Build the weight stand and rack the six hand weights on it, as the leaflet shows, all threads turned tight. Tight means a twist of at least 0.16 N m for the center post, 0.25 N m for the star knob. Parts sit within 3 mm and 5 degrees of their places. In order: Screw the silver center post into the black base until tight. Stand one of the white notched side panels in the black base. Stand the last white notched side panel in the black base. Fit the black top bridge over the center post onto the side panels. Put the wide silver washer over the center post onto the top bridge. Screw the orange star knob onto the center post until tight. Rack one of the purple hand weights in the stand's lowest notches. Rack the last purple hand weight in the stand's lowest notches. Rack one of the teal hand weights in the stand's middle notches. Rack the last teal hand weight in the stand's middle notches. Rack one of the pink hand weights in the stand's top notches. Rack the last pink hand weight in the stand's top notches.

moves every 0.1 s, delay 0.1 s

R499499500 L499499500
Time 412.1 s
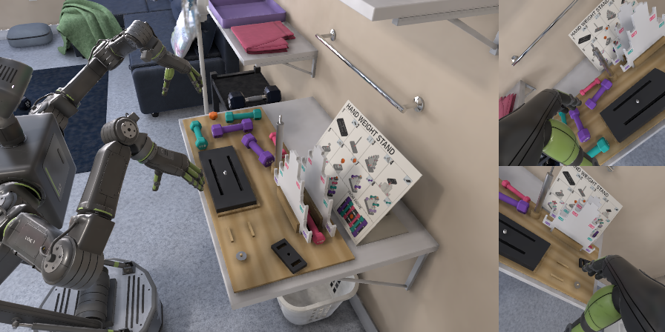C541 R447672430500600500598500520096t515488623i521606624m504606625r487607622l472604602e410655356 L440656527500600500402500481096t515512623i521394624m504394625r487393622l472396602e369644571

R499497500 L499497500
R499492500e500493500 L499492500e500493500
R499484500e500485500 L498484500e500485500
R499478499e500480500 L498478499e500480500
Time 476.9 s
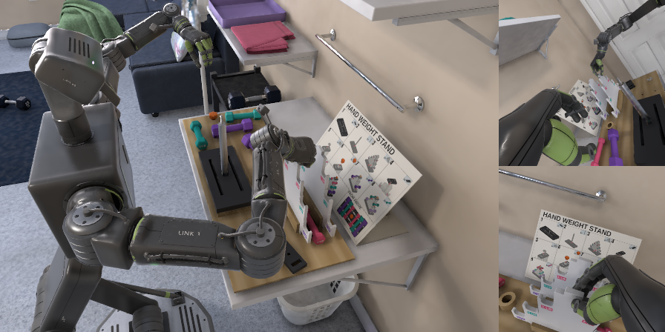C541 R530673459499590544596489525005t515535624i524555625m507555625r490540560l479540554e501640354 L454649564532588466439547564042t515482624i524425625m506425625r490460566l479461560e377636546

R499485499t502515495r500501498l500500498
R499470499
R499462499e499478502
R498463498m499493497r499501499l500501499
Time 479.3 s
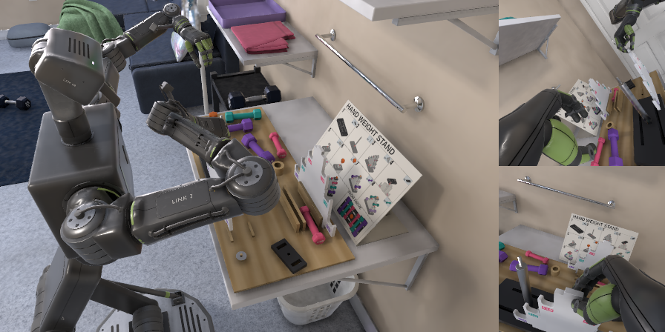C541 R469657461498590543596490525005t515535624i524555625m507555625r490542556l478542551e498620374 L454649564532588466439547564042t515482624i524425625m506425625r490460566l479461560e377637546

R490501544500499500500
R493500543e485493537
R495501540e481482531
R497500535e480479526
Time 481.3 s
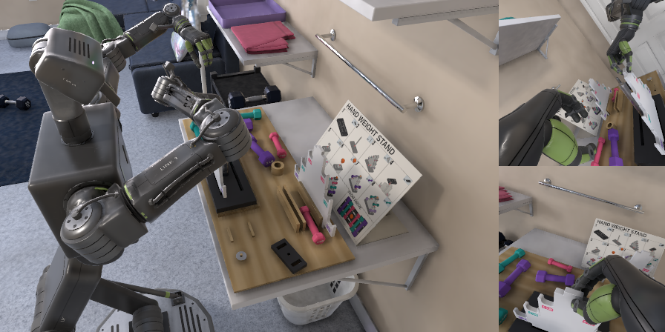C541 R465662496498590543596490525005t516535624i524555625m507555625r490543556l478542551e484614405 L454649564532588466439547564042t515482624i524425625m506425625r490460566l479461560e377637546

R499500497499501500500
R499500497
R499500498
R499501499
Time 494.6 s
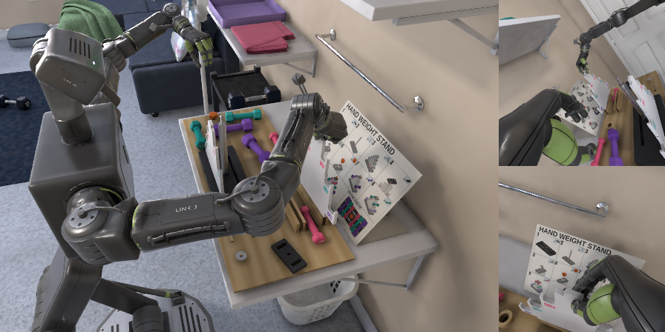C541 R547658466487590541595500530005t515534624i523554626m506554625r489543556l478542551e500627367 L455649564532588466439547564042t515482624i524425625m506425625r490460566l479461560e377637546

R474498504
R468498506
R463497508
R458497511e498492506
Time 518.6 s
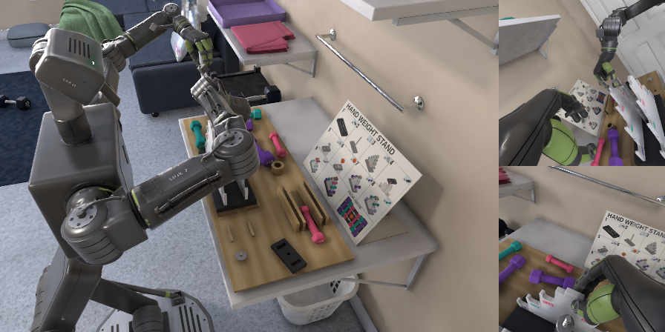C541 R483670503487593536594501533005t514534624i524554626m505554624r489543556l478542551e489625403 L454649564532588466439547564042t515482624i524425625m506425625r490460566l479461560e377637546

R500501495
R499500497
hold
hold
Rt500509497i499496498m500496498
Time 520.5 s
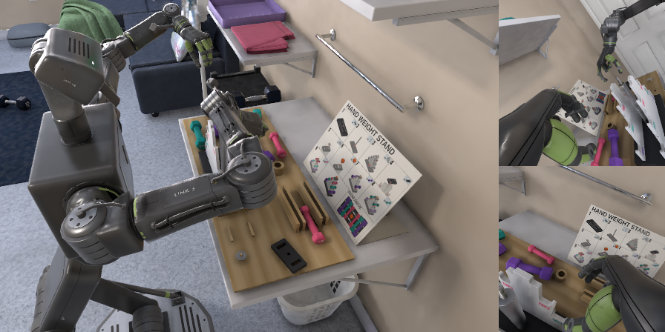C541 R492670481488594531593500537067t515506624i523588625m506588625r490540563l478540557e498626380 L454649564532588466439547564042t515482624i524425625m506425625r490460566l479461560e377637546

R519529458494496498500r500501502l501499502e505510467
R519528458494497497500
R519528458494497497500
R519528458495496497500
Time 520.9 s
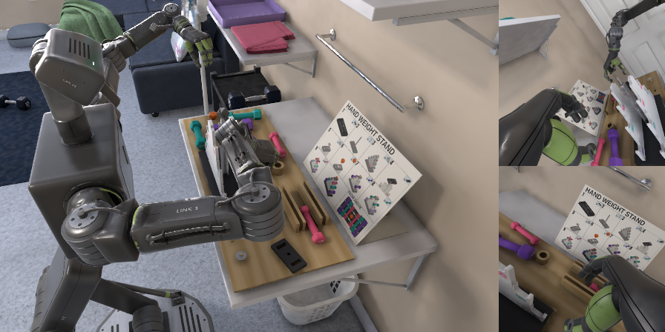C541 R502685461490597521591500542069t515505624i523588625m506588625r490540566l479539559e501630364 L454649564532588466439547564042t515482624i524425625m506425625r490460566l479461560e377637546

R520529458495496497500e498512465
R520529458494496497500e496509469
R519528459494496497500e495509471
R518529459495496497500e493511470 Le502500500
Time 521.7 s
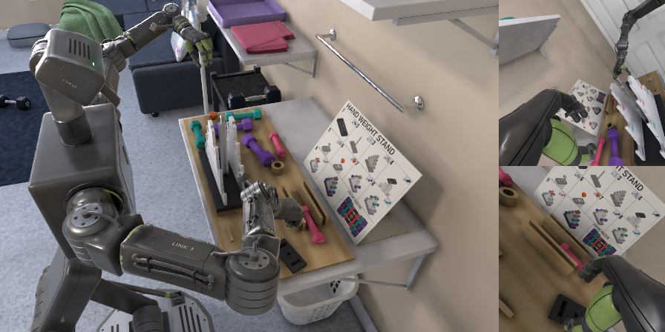C541 R519710427497600505585500552069t515505624i523588625m506588625r491540566l479539560e496640335 L454649564532588466439547564042t515482624i524425625m506425625r490460566l479461560e377637546

R508513481498499498500
R504507489499499499500
hold
hold
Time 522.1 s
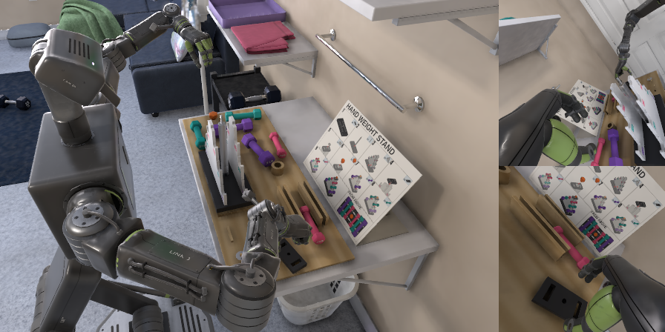C541 R525717416500600501584500555069t515505624i523588625m506588625r491540566l479539560e494642330 L454649564532588466439547564042t515482624i524425625m506425625r490460566l479461560e377637546

hold
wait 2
R500498500
hold
hold
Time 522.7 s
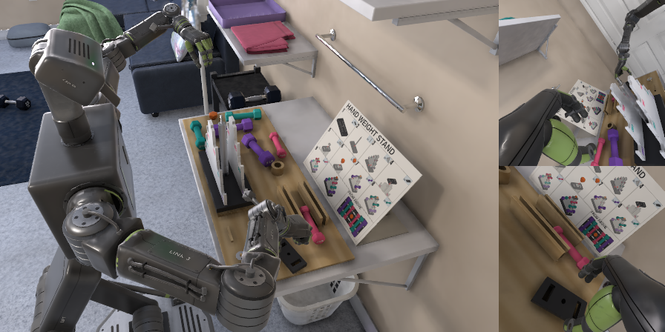C541 R525717417500600501584500555069t515505624i523588625m506588625r491540566l479539560e494642330 L454649564532588466439547564042t515482624i524425625m506425625r490460566l479461560e377637546

hold
R499512499
R499524500
R499527500e503514509
R499523499t500505500i500494500m500494500
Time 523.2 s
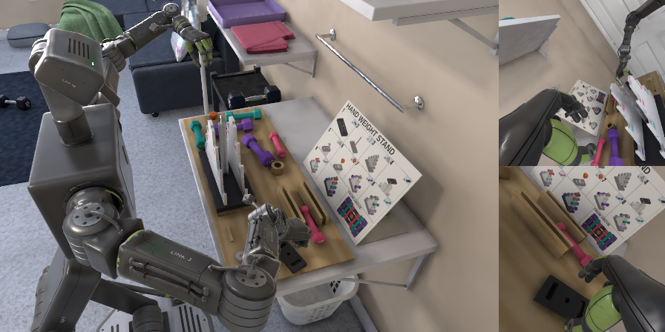C541 R525721417500600501584500555069t515505624i523588625m506588625r491540566l479539560e495645331 L454649564532588466439547564042t515482624i524425625m506425625r490460566l479461560e377637546

R499518499t500511500i500488500m500488500
R498513499t500511500i500488500m500488500
R499507499t500509500i500495500m500495500
Rt500499500
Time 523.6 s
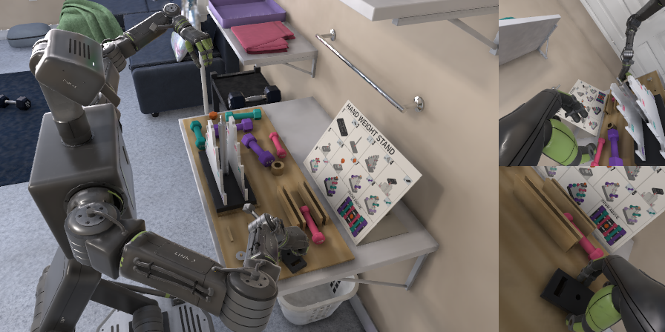C541 R525731417500600501584500555050t515513625i524579625m506578625r491540566l479539560e495650333 L454649564532588466439547564042t515482624i524425625m506425625r490460566l479461560e377637546

Rt501515498i499493499m500493498r500500499l500500499
Rt503532492i499484497m499484495r500500497l500500497
Rt504544485i498478495m499479493l501500497
Rt504541486r500500497
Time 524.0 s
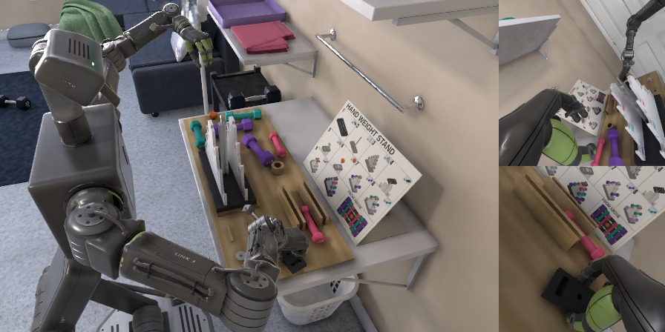C541 R525731417500600501584500555047t515515624i523577625m506577625r491540565l479539559e495650333 L454649564532588466439547564042t515482624i524425625m506425625r490460566l479461560e377637546

Rt503539487i498478495m500479493r499500497l501501497
Rt503534490i499481496m500481495
Rt502527494i499484498m500485497r500500497
R500500498t501519497i499488499m499489498r500501497l500500498
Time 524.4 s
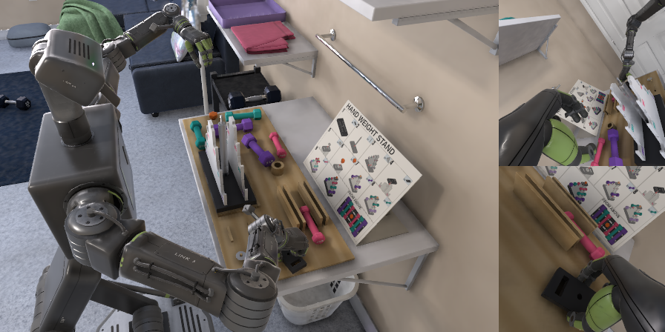C541 R525732417500600501584499555046t515516624i523577625m507577625r490540561l479540555e495650333 L454649564532588466439547564042t515482624i524425625m506425625r490460566l479461560e377637546

Rt500514498i499491499m499491498l500500498
Rt500511499i500493499m500493499r500501497l500500498
Rt500509499i500495499m500495499l500501498
Rr500501498
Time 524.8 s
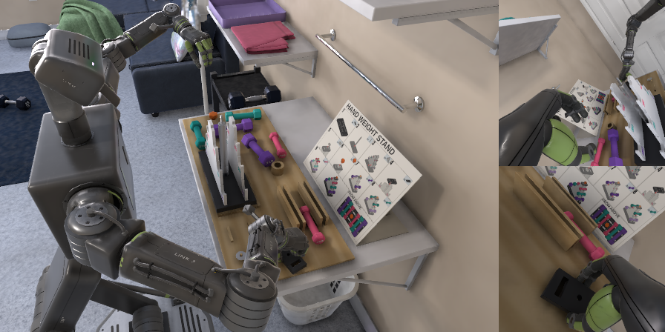C541 R525731417500600501584499555047t515514625i524576625m506576625r490541558l479540552e495650333 L454649564532588466439547564042t515482624i524425625m506425625r490460566l479461560e377637546

R499493499t502523496i499490499m500490498r499501500l500501500
R499479499t503537490i498483497m499483495l500500501
R497467503500499500500t505546484i498477494m499478492
R493462510500496500500r500501499l500501500e502478501
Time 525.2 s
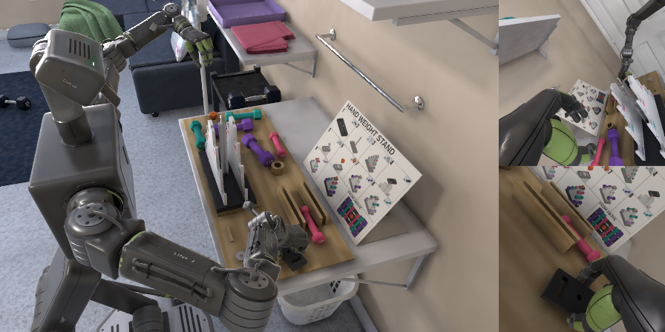C541 R525728417500600501584500555046t515515624i524576626m506576625r490542557l478541552e495648332 L455649564532588466439547564042t515482624i524425625m506425625r490460566l479461560e377637546

R489460517500492500500t505546483i498475493m499476491l500501499e504474507 Le501498500
R486457523500490500500e504474510
R483456525500489500500e504474513
R483454525500488500500e503473514
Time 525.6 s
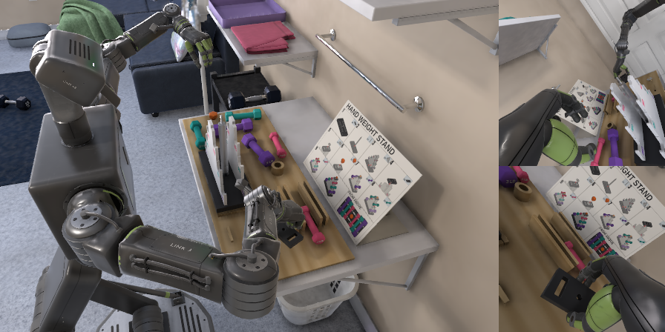C541 R519708426500600501576500565045t515516624i524576626m506576625r490543556l478542551e496638334 L454649564532588466439547564042t515482624i524425625m506425625r490460566l479461560e377637546

R484453525500488500500e502472515
R484457524500489501500e501476516
R483454526501488500500e500475517
R482455527501488500500e500477519
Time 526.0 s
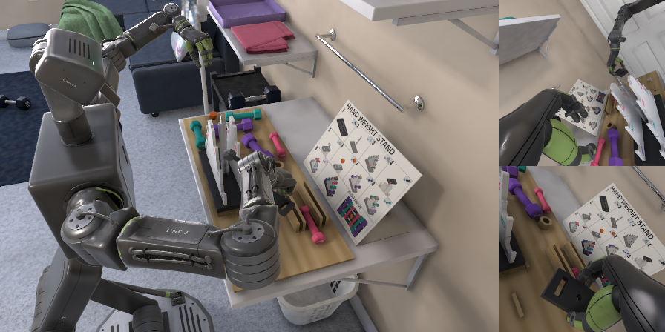C541 R512689437500600500563500577045t515516624i524576626m506576625r490543556l478542551e497626340 L454649564532588466439547564042t515482624i524425625m506425625r490460566l479461560e377636546

R482458528500487500500e500479522
R481460530500486500500e500482525
R479463533500485500500e500484528
R477467535501484500500e500488532
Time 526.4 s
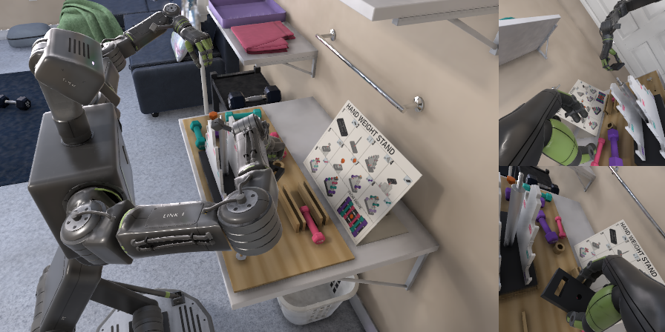C541 R505673449500600500548500588045t515516624i524576626m506576625r490543556l478542551e496617350 L454649564532588466439547564042t515482624i524425625m506425625r490460566l479461560e377636546

R476471538501483500500e500492535
R474477540500482500500e500497540
R473483542501481500500e499502543
R472491543501481500500e498507545
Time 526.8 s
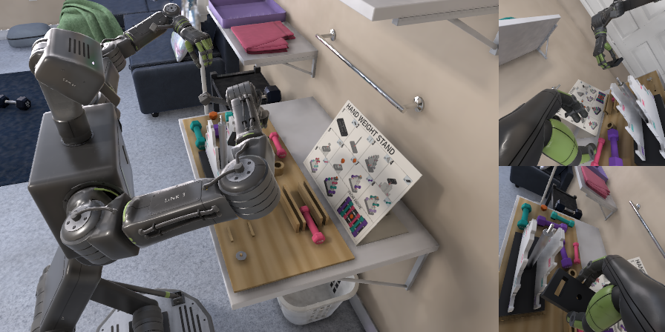C541 R493659468500600500520500598045t515516624i524576626m506576625r490543556l478542551e496613365 L454649564532588466439547564042t515482624i524425625m506425625r490460566l479461560e377636546

R472496543501480500500e496510548
R472498544501480500500e492511551
R474499541501481500500
R476499536501483500500
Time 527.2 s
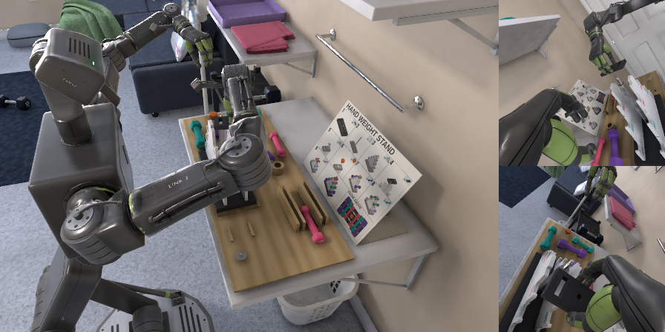C541 R480658488499600501490499599045t515516624i524576626m506576625r490543556l478542551e494616386 L455649564532588466439547564042t515482624i524425625m506425625r490460566l479461560e377636546

R480498529501487500500
R484499522500490500500e485503530
R490499513500493500500e488500520
R496499504501497499500e494499511
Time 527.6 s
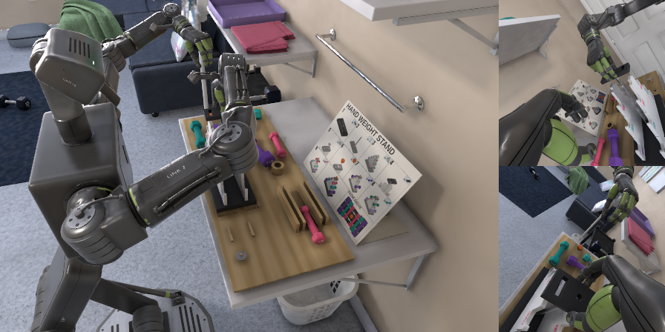C541 R473658500499600500472499596045t515516624i524576626m506576625r490543556l478542551e488620402 L454649564532588466439547564042t515482624i524425625m506425625r490460566l479461560e377637546

hold
R499498498
hold
hold
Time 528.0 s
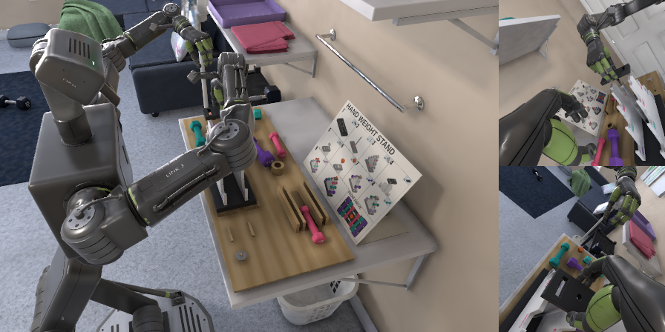C541 R472658502499600501469499595045t515516624i524576626m506576625r490543556l478542551e487620403 L455649564532588466439547564042t515482624i524425625m506425625r490460566l479461560e377637546

hold
hold
R499498498
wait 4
R499500498
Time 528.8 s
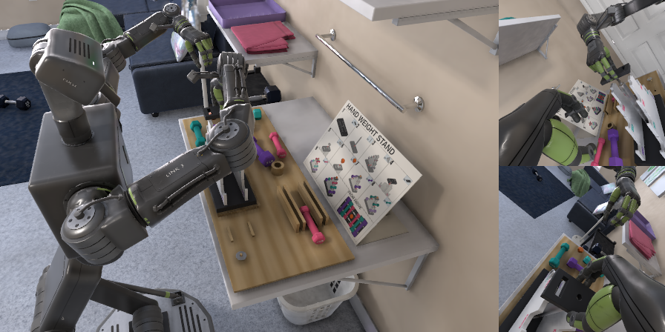C541 R472658502499600501469499595045t515516624i524576626m506576625r490543556l478542551e487620403 L454649564532588466439547564042t515482624i524425625m506425625r490460566l479461560e377637546

hold
R500501498499500500500
R500501498
R499503498
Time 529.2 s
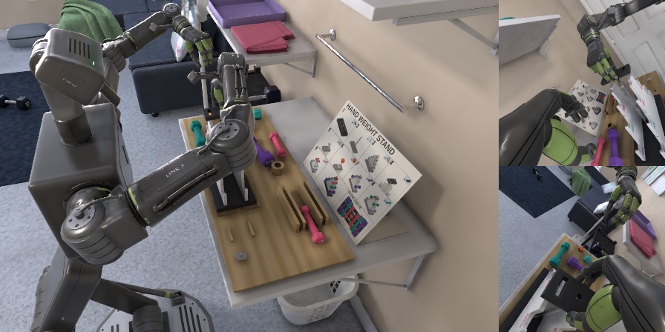C541 R472659502499600500469500595045t515516624i524576626m506576625r490543556l478542551e487620403 L454649564532588466439547564042t515482624i524425625m506425625r490460566l479461560e377637546

R499504498
R499504498
R499503499
R499504499
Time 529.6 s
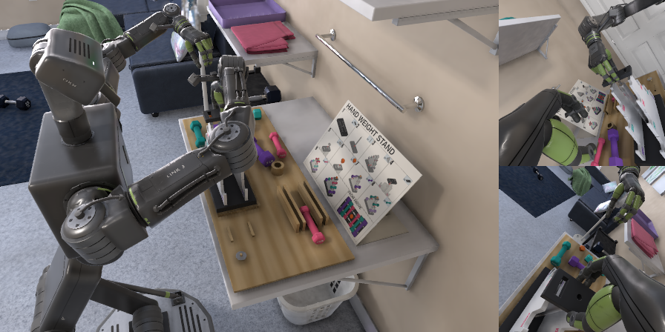C541 R472661502499600500469500595045t515516624i524576626m506576625r490543556l478542551e488621403 L454649564532588466439547564042t515482624i524425625m506425625r490460566l479461560e377637546

R499504498
R499504498
R499504498
R499504498
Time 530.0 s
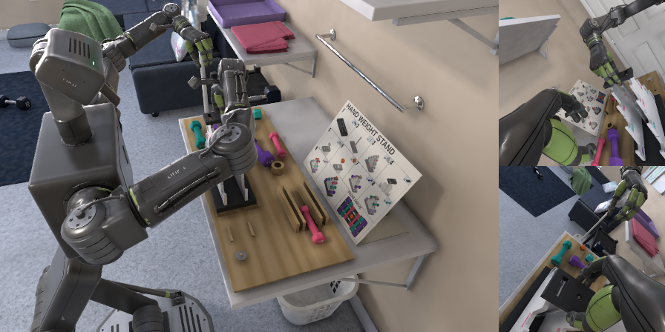C541 R472663502499600500469500595045t515516624i524576626m506576625r490543556l478542551e488622403 L454649564532588466439547564042t515482624i524425625m506425625r490460566l479461560e377637546

R500503498
R499503499
R499504499
R499504498
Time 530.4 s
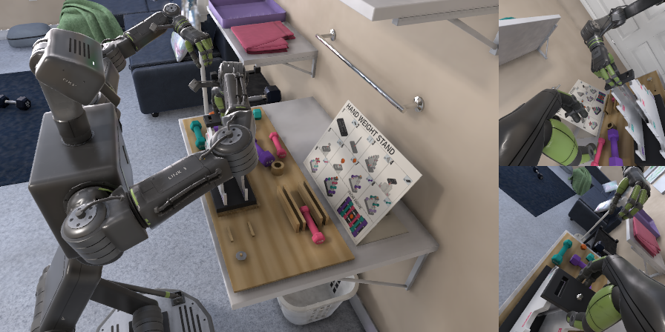C541 R472665502499600500469500595045t515516624i524576626m506576625r490543556l478542551e488623403 L454649564532588466439547564042t515482624i524425625m506425625r490460566l479461560e377637546

R499504498
R499503498
R499502498
R499502499
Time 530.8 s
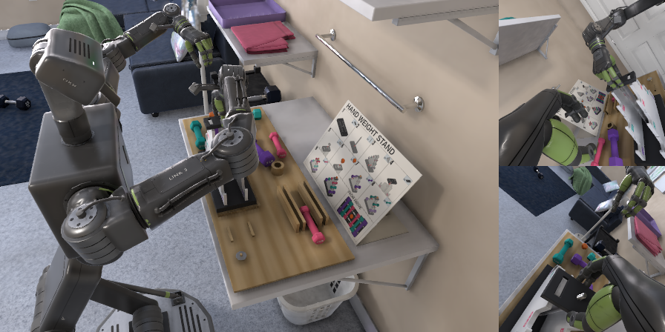C541 R472667502499600500469500595045t515516624i524576626m506576625r490543556l478542551e489625403 L454649564532588466439547564042t515482624i524425625m506425625r490460566l479461560e377637546

R499501499
R499501498
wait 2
R500500498t502525495i498487498m500488497
R499499498t499500500i500499500m500499500
Rt500498500i500502500m500502500
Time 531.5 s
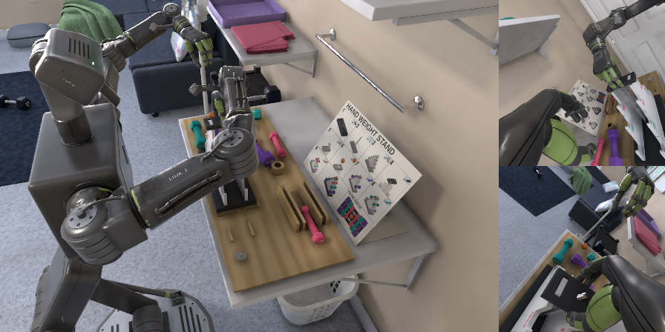C541 R472668502499600500469499595046t515515624i524576626m506576625r490543556l478542551e489625403 L454649564532588466439547564042t515482624i524425625m506425625r490460566l479461560e377637546

R499498498t500496500i500504500m500504500
Rt501491499i500510500m500510500r500499502l500499501
R500495498t501490500i500512500m500512500r500498504l501498505
R500484498t500495500i500506500m500506500r500499503l500499503
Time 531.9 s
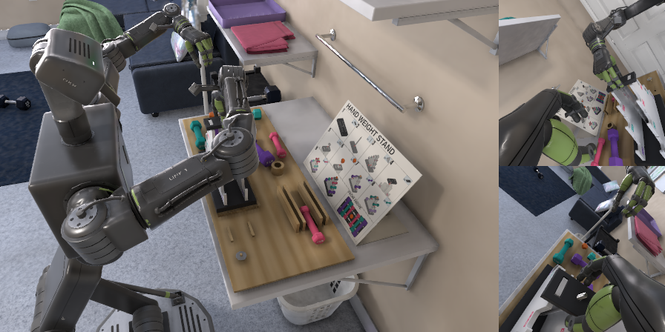C541 R472668502499600500469500595056t515510624i524581626m506581625r490543557l478542551e489625403 L455649564532588466439547564042t515482624i524425625m506425625r490460566l479461560e377637546

R500473496t500508500i500493500m500492500r500499508l501498507
R501471485t500513500i500490500m500488500e500482491
R504475471t500512500i500490500m500488500r500499505
R506484457t500504500m500494500
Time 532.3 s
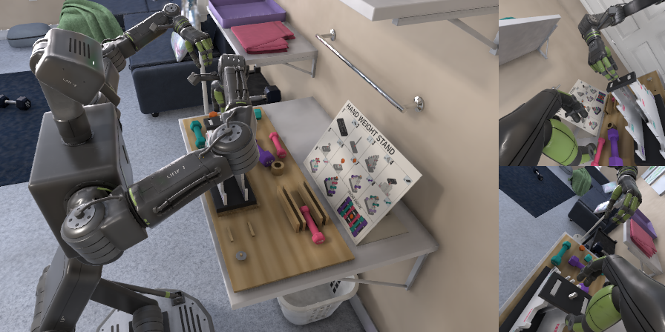C541 R473657498500600500469500595051t515513624i524579626m506578626r490540565l479539559e489620401 L454649564532588466439547564042t515482624i524425625m506425625r490460566l479461560e377637546

R508492448t500503500i500495500
R510498445t500503500
R509502446t500499500e512502451
R508509447t500506499i500496499m500496499r500500499l500500499e509505451
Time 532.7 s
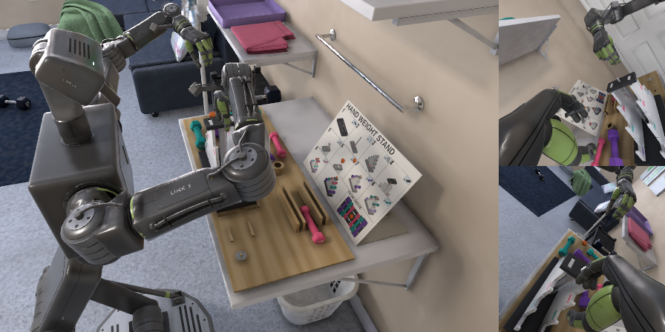C541 R477654475500600501470499595041t515518624i524574626m506574626r490540566l479539560e496618381 L455649563532588466439547564042t515482624i524425625m506425625r490460566l479461560e377637546

R508515449t500502500i500500499m500500499r500501500l501500500e507511452
R508524452i500501500m500501500r500500501e505518455
R508530455r500500501e502521457
R507535459e499521461
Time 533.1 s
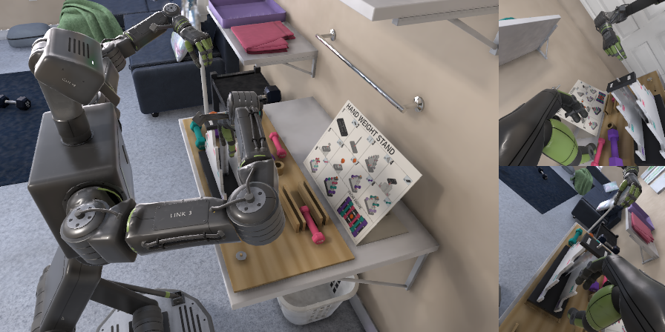C541 R481663454500600501469499595039t515520624i524573625m506574625r490540566l479539560e499623358 L454649564532588466439547564042t515482624i524425625m506425625r490460566l479461560e377636546

R506538462
R505541465
R505543467
R505544469
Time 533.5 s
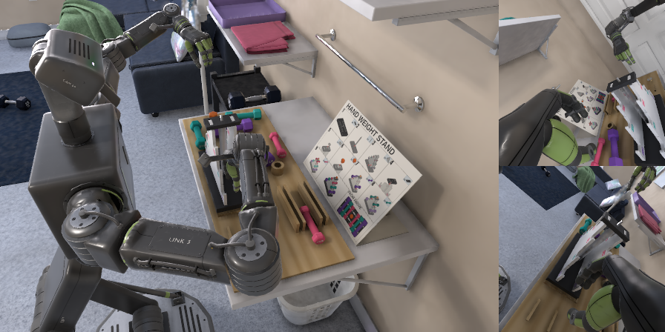C541 R484681438500600501469499595039t515520624i524574626m506574625r490540566l479539560e498633341 L454649564532588466439547564042t515482624i524425625m506425625r490460566l479461560e377637546

R505544470e491520473
R504545470
R504544471
R504540473
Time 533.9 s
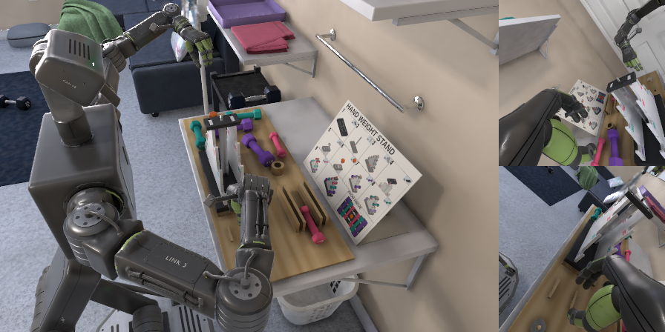C541 R487701425500600501470499595039t515520624i524574626m506574625r490540566l479539560e493643329 L454649564532588466439547564042t515482624i524425625m506425625r490460566l479461560e377637546

R504535476
R503528481500501500500
R502520487
R501510493
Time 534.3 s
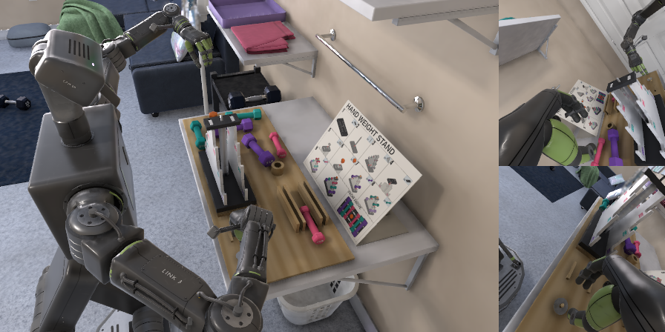C541 R489715416499600501470499596039t515520624i524574626m506574625r490540566l479539560e488651321 L454649564532588466439547564042t515482624i524425625m506425625r490460566l479461560e377637546

R500502497
hold
hold
R499511499
R499522499e502507506
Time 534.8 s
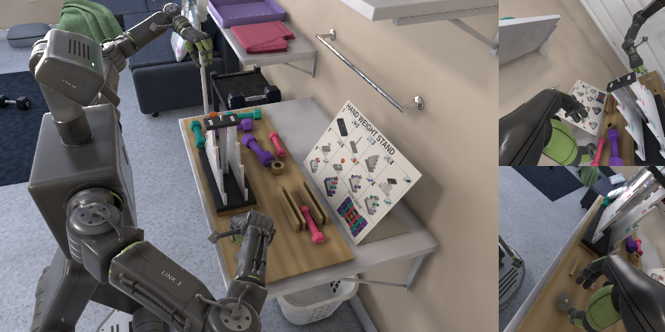C541 R489717415499600501470499596039t515520624i524574626m506574625r490540566l479539560e487652320 L454649564532588466439547564042t515482624i524425625m506425625r490460566l479461560e378637546

R499525499
R500522499500499499500
R499517499
R500511499
